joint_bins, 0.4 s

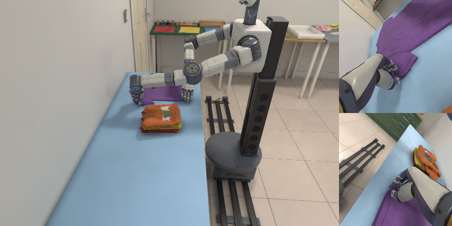R joints 69 12 -97 101 66 -46 3, 382 145 15, 0 1 -100, 2 100 1, 10, tips 16 36 123, 21 60 125, 4 62 125, -13 56 122, -28 58 110. L joints 70 18 -58 22 98 -77 -94, 698 226 15, 6 0 -100, -7 100 0, 11, tips 15 -34 124, 20 -58 124, 4 -62 125, -12 -57 122, -28 -59 109. Torso joints 654. Base. Camera 428 1546 816, 5 -83 -55, -100 -7 1

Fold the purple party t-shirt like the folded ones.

128 130 128 130 128 128 128 6 128 135 126 128 124 127 128 126 127 128 128 128 128 128 128 128 127 128 130 127 129 130 1 129 120 125 128 131 127 128 131 127 128 129 128 128 128 128 128 128 128 128
